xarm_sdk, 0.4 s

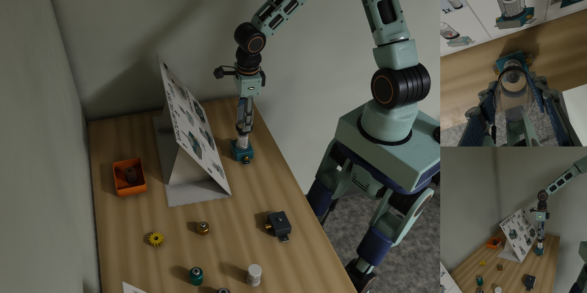R 272 -319 150, 0 -1 -100, -44 -90 0, 50. Camera 929 428 1001, -43 -57 -70, -80 60 1
arm.set_servo_cartesian([272.0, -318.9, 149.8, 179.7, -0.3, -25.9])
arm.set_gripper_position(306)

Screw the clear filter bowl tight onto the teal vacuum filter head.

arm.set_servo_cartesian([275.8, -319.2, 137.1, 179.8, -0.3, -26.2])
arm.set_gripper_position(248)
